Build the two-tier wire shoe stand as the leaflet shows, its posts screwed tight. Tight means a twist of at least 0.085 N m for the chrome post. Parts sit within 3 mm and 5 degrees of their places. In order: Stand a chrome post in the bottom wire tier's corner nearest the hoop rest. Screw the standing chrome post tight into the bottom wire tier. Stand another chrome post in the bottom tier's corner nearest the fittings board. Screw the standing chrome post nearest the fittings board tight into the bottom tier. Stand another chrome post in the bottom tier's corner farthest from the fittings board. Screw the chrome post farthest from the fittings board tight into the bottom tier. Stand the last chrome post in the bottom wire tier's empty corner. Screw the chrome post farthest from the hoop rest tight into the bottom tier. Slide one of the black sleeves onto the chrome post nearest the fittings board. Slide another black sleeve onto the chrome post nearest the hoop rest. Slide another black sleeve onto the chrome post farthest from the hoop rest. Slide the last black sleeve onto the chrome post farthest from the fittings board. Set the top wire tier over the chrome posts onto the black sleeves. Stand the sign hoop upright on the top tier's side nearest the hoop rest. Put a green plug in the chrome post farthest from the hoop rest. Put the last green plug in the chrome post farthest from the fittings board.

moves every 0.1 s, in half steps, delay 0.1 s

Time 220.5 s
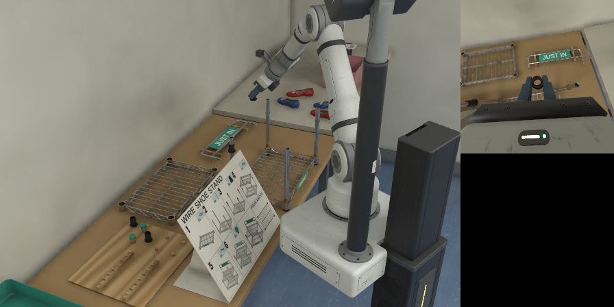C531 R514721731447577536555499583020e563621636

R578514566501526504500
R566528557501522502500
R539538533502514501500
R515540512
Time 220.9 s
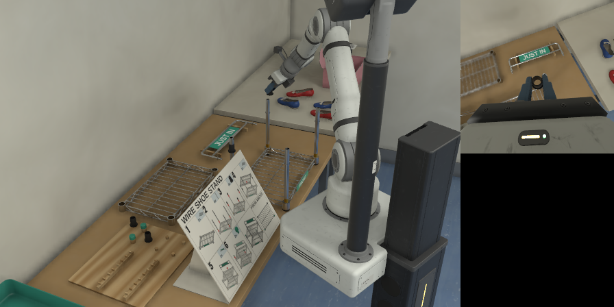C531 R531723746453576545570501571020e568626642

R502526501
hold
hold
hold
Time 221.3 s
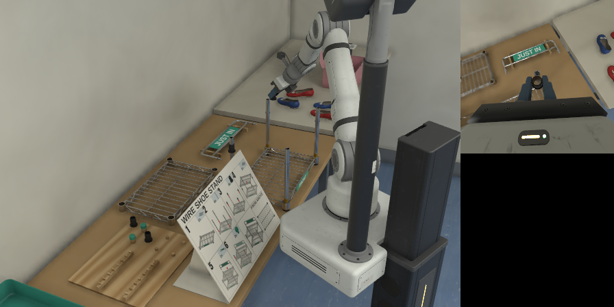C531 R533729747454576547572500570020e569628645

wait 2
R500500500
R494502507
R483504516
R475506524
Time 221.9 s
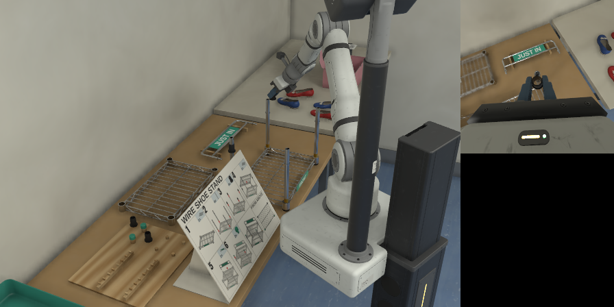C531 R532729748454576547572500570020e568629645

R475508522
R483508516
hold
hold
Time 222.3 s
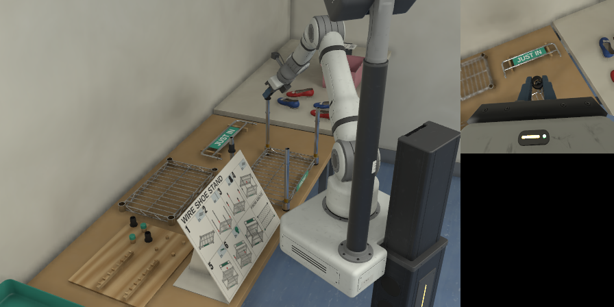C531 R527731752454576547572500570020e566633649

hold
hold
R502502501
R502504501
R500508500
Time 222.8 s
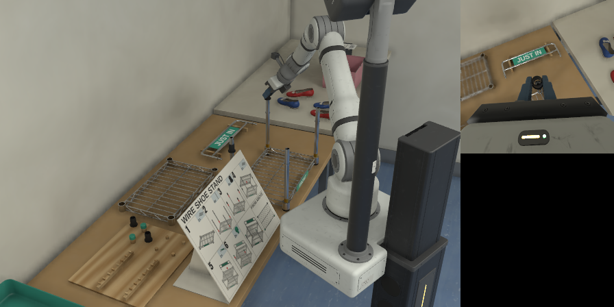C531 R528731752454576547572500570020e566633649

R500510500
R500512500
R500510500
R500510500
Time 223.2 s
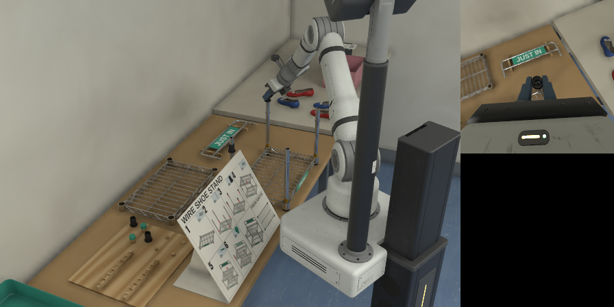C531 R528734752454576547572500570020e566634650

R500510500
R500512500
R501512498
R501510498
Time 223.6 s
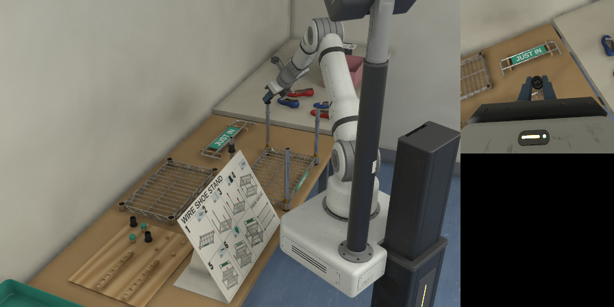C531 R528736752454576547572500570020e566635651

R500510500
R500512500
R500512500
R500510500
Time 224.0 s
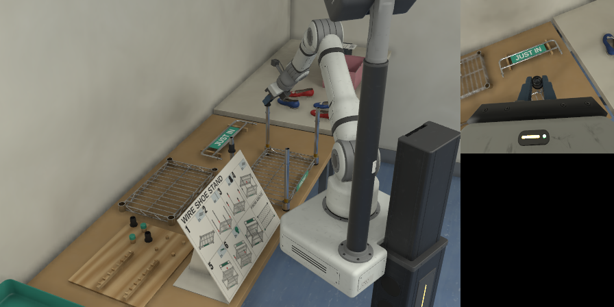C531 R528739752454576547572500570020e565636651

R500510500
R500510500
R501510498
R501512498
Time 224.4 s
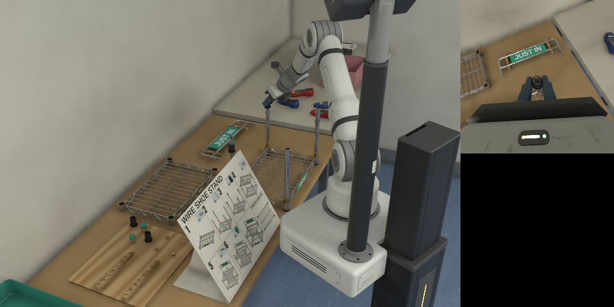C531 R527741752454576547572500570020e565637652

R500512500
R500512500
R500510500
R500510500
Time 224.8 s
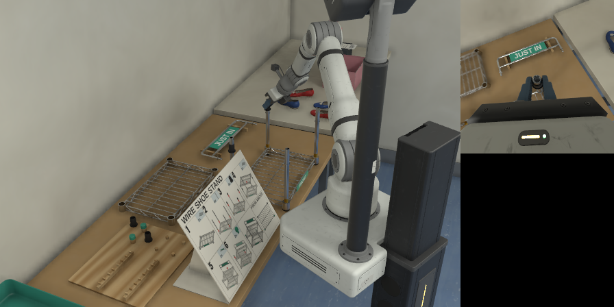C531 R527743752454576547572500570020e565639653

R500510500
R500510500
R501510498
R501512498
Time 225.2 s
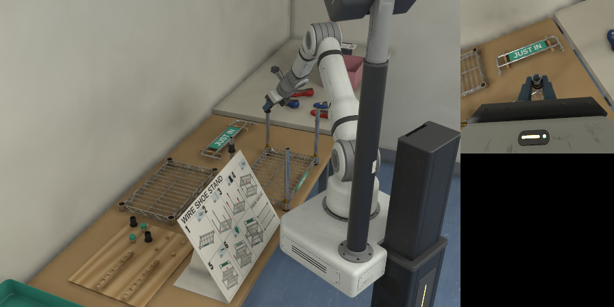C531 R527746752454576547572500570020e565640654

R500510500
R500500500
hold
hold
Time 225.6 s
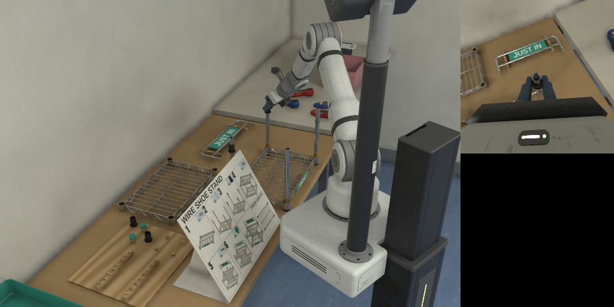C531 R528746752454576547572500570020e565640654

hold
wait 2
R500500500500500500518
hold
hold
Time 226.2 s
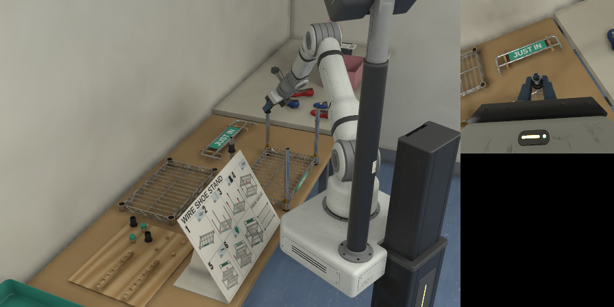C531 R528746752454576547572500570025e565640654

hold
R501494498
R509476490
R518456478
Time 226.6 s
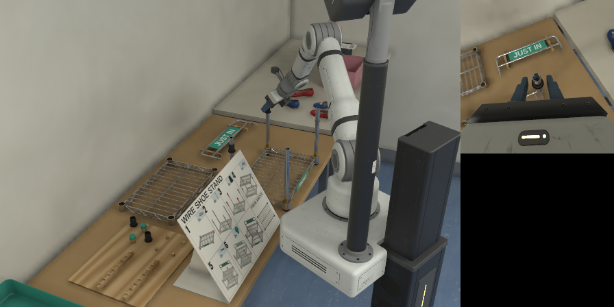C531 R528745752454576547572500570038e565640654

R518438461500498500500
R506434446498494499500
R473450431498490501500
R441474418496486501500
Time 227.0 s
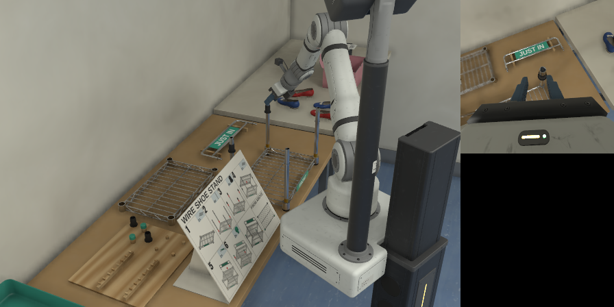C531 R530733743453576545570500571038e567630646

R426486412496484499500
R424486412498482499500
R426486412500480500500
R426488412498480499500
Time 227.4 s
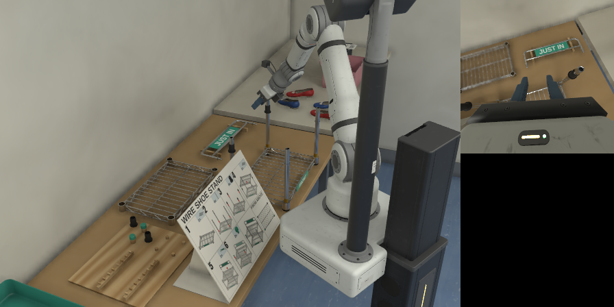C531 R515729724448576538561502579038e563621636

R424488414498480499500
R424490412499480502500
R426494412499478502500
R426498412500478500500
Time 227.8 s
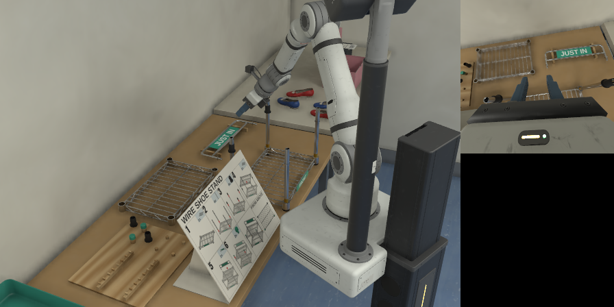C531 R499727706443576530549502587038e557616627

R424504412500478500500
R424508412500478500500
R426514412498476499500
R428520413498476499500
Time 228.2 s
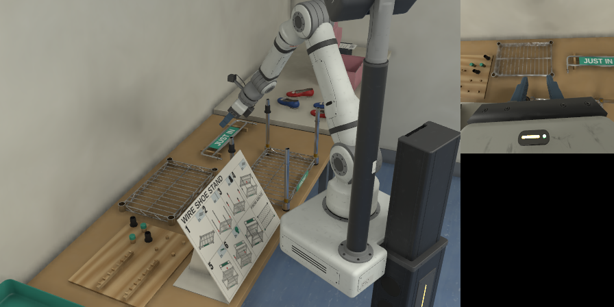C531 R483728687439577521534501594038e551614621

R430528413498476499500
R430532413498476499500
R431538416496476499500
R433542418497478497500
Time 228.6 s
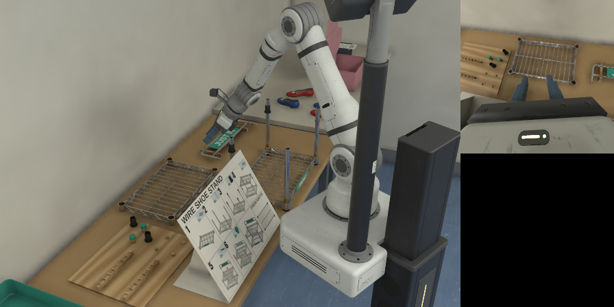C531 R468734668437578509517502598038e543615618

R434548420499478498500
R436552421499478498500
R438556423499478498500
R438556423499478498500
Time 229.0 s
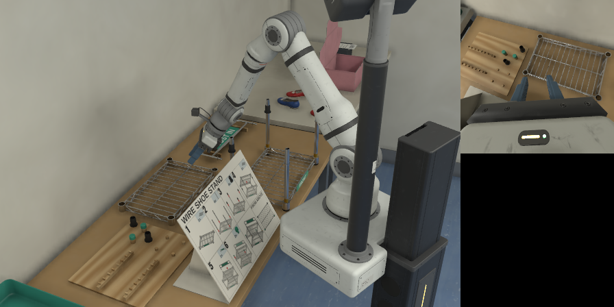C531 R454745651439579498501503600038e531620617

R438556423499478498500
R438556423500480500500
R439558424502480501500
R439558426502480501500
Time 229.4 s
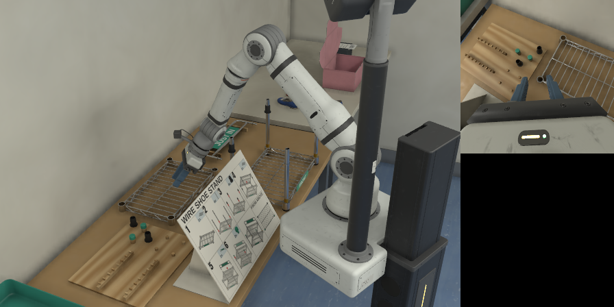C531 R441757635441580489486504599038e518629615

R439558426502480501500
R438558428501482502500
R447562434501484502500
R458566447501486502500
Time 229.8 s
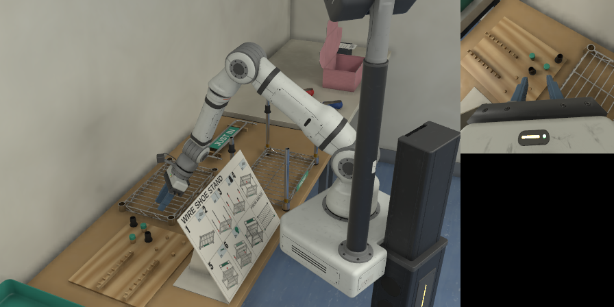C531 R428770619443580482472502596038e504640610

R475560471501492502500
R490550489
R499528498
hold
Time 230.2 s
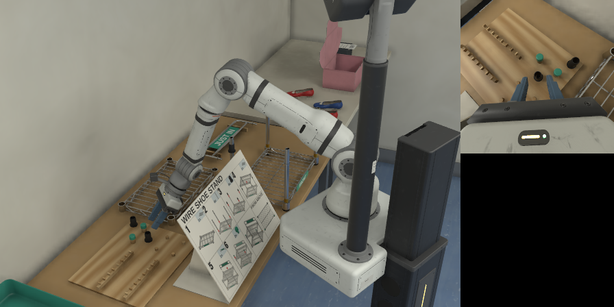C531 R423782613443579479467501594038e496651608

hold
R502498501
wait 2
R486514496
R475530493502500499500
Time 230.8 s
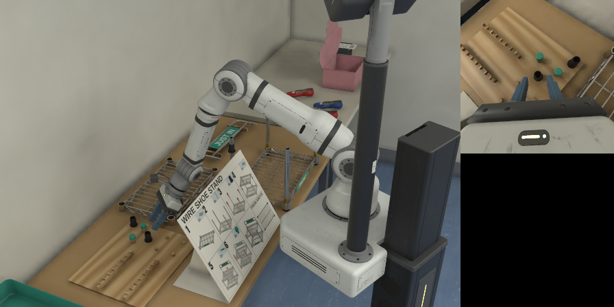C531 R423783614443579480467501595038e496652609

R475540493
R483538495
R490534497
R492530498
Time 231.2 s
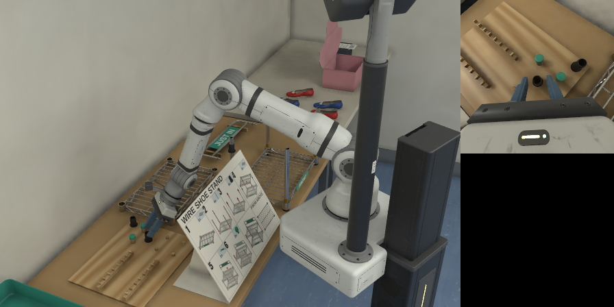C531 R419790612443580480467500594038e492659608

R495518497
hold
R500498500
hold
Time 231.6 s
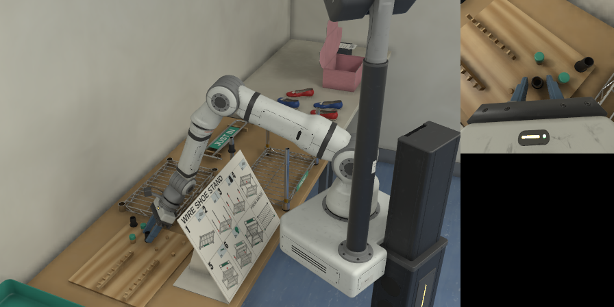C531 R418794612443580480467500595038e490663608

R500500500500500500477
hold
hold
hold
hold
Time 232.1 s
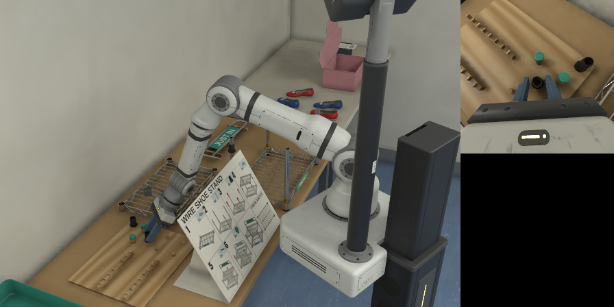C531 R418794612443580480467500595029e490663608

hold
hold
hold
R500474500
R502448501
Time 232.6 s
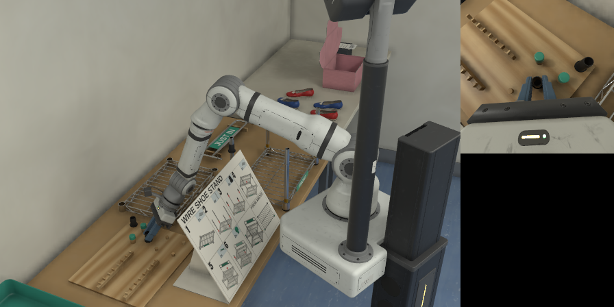C531 R418794612443580480467500595020e490663608

R507426504500498500500
R516418510
R532414521499496502500
R548414529499496504500
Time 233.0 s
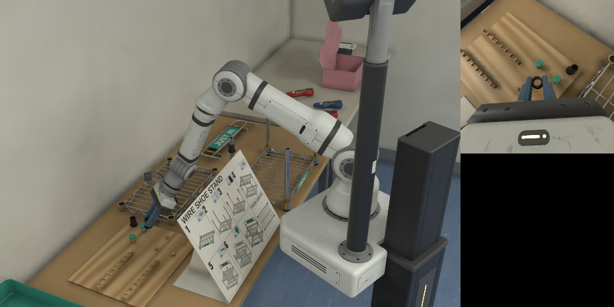C531 R419778613443580480467500594020e495652607

R557412536501494504500
R558414538503494505500
R558414538502494507500
R556414538502496507500
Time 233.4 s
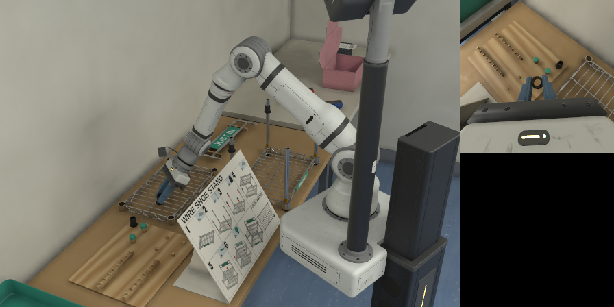C531 R431759621441578478463497593020e508636610

R556414538504496507500
R557416536504496507500
R559416536504496507500
R563418537507496506500
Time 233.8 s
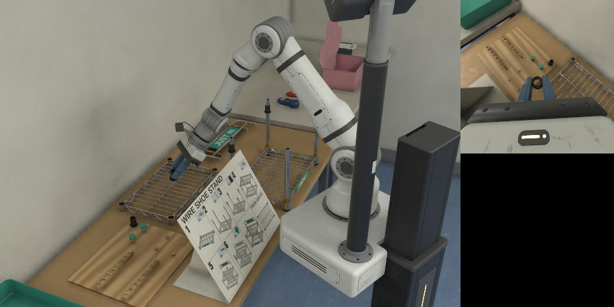C531 R443741629437575479461493592020e523622610

R569424537507496506500
R575430536507498506500
R581438536507498504500
R586446533506498502500
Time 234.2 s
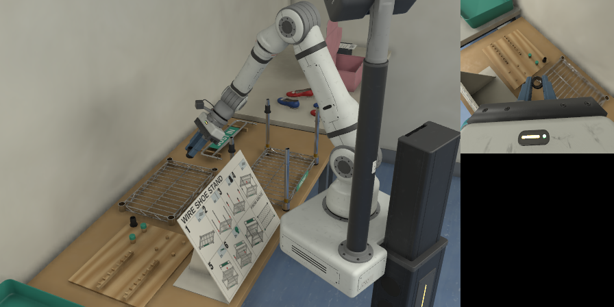C531 R458725637434573481459486590020e539612608

R594456529504500499500
R598466528505502497500
R603476525503504497500
R605484524500506494500
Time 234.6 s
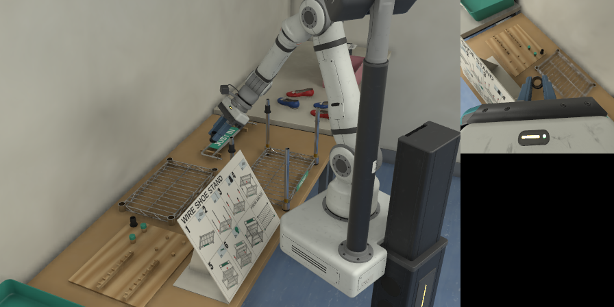C531 R479716644434573484460483590020e554605603

R608494520498508493500
R609502519496508493500
R610510515494510492500
R608514514492512492500
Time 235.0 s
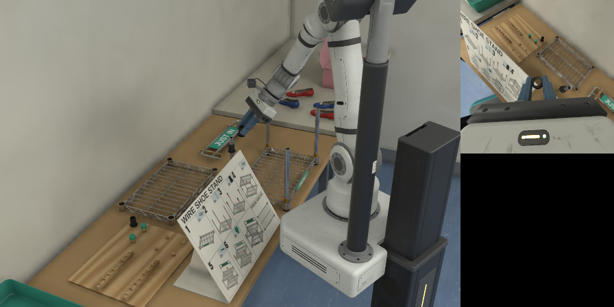C531 R502715648436576486464486592020e565602599

R608516514492514492500
R608516512492514492500
R608516512489516493500
R606518514489516493500
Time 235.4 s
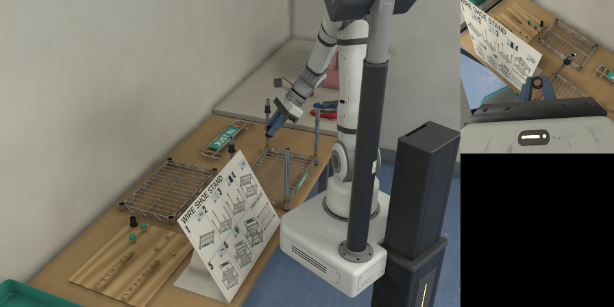C531 R525718651439578488473493596020e572601598

R596528513491516494500
R580540511493514496500
R548548506
R519548505499502498500
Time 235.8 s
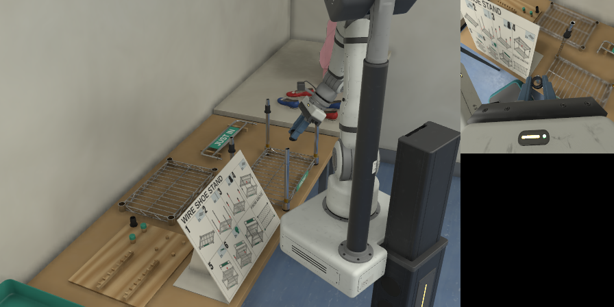C531 R544724653439579490483500599020e578602602

R503530503
R498510499
hold
R500500500
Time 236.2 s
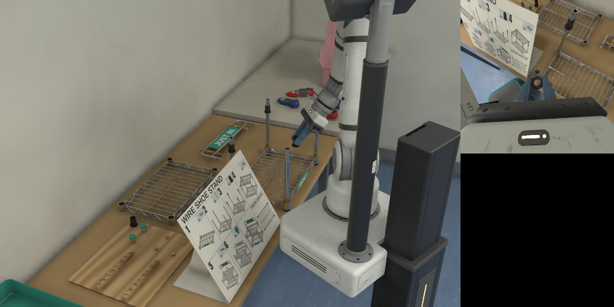C531 R545729653440580490484500599020e578604608

hold
hold
hold
R484502498
R468504496
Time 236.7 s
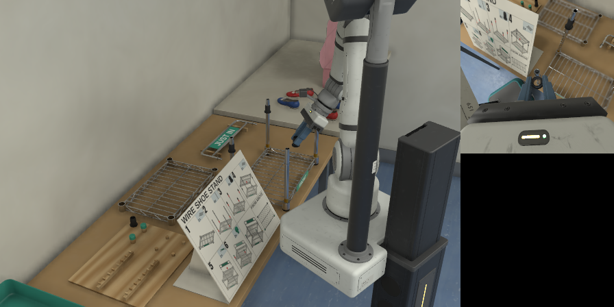C531 R545729653440580490484500599020e578604608

R462506494
R470508494
R485506496
hold
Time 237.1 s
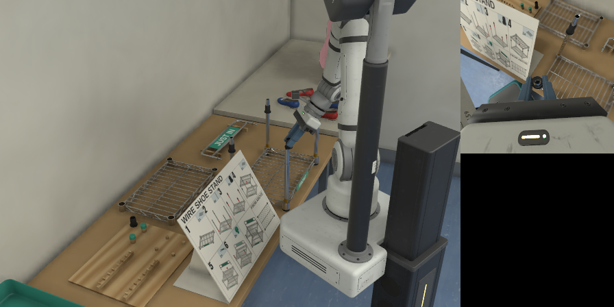C531 R538731652441580490484500599020e576604609

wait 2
R500500500
hold
R500504500
R500508500500502500500
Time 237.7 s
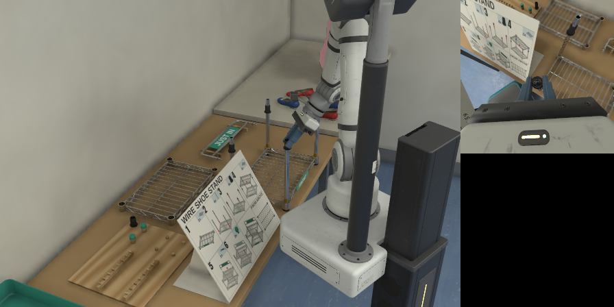C531 R537731652440580490484500599020e575604609

R500512500
R500512500
R500510500
R500510500
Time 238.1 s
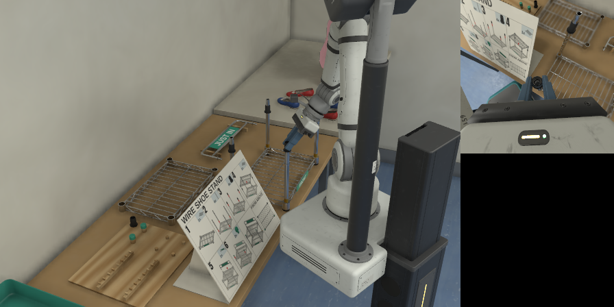C531 R537734652440580490485500599020e575605611

R500512500
R500512500
R500510500
R500510500
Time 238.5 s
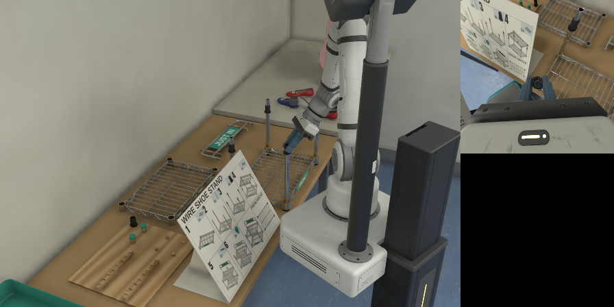C531 R537736652440580490484500599020e575606614

R500512500
R500512500
R500510500
R500510500
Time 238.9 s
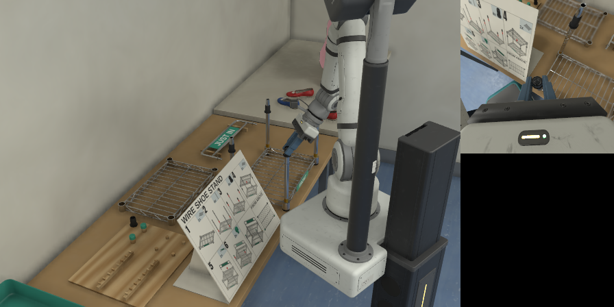C531 R537738652440580490484500599020e575607616

R500512500
R500512500
R500510500
R500510500
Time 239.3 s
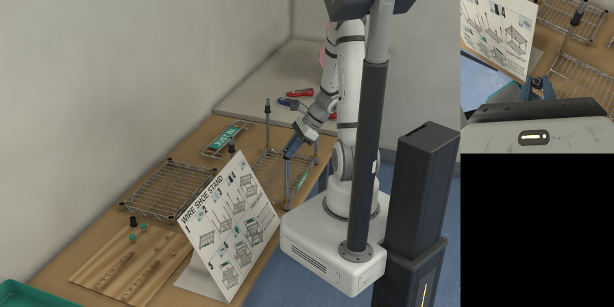C531 R537741652440580490484500599020e575609619

R500510500
R500512500
R500512500
R500512500
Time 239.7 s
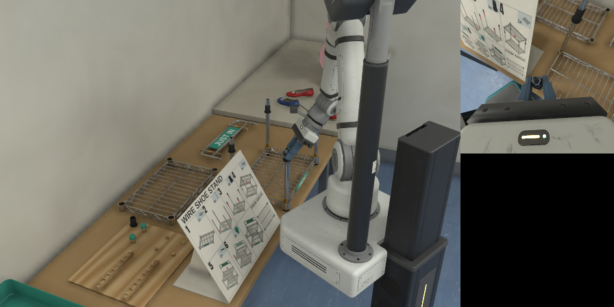C531 R537743652440580490484500599020e575610621

R500510500
R500510500
R500510500
R500512500
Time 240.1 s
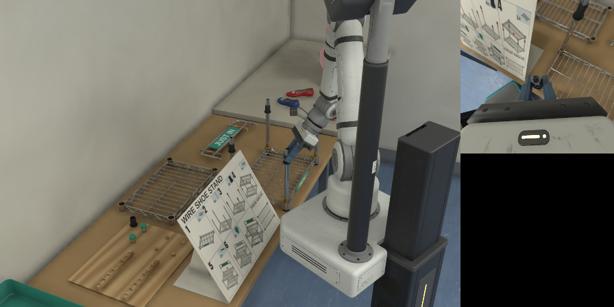C531 R537746652440580490484500599020e574611624

R500500500
hold
hold
hold
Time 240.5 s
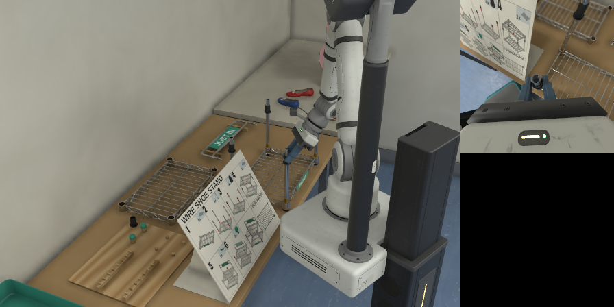C531 R537746652440580490484500599020e574612624

hold
hold
R500500500500500500518
hold
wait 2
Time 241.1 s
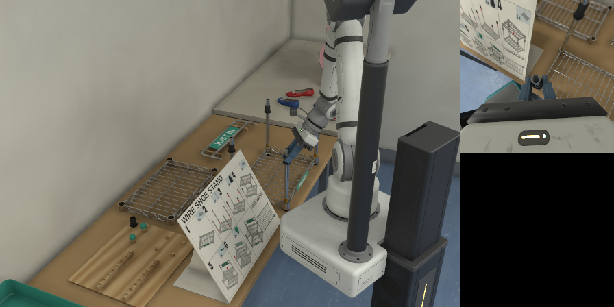C531 R537746652440580490484500599024e574612624

hold
hold
R502496501
R512478501
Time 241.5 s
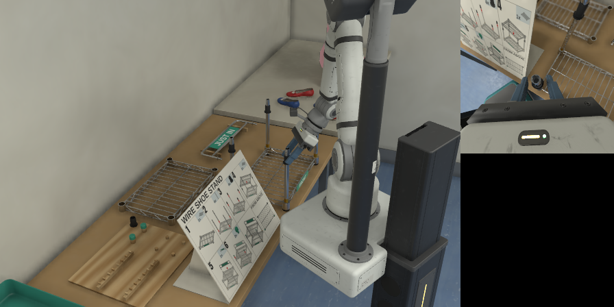C531 R537746652440580490484500599038e574612624

R524454504499500502500
R525430507504500501500
R513418512508498500500
R477416517515496500500
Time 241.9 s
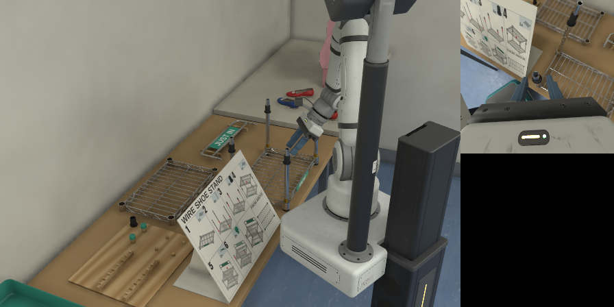C531 R541735654440579492484498599038e577607616

R441420521522496502500
R417424524526496505500
R413424523525496507500
R409430522520496510500
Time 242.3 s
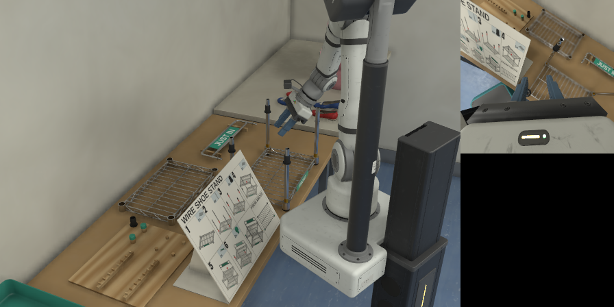C531 R529718658439579503482483597038e574601598

R402442518516496510500
R392464509510498511500
R388486499501498511500
R391514490494498507500
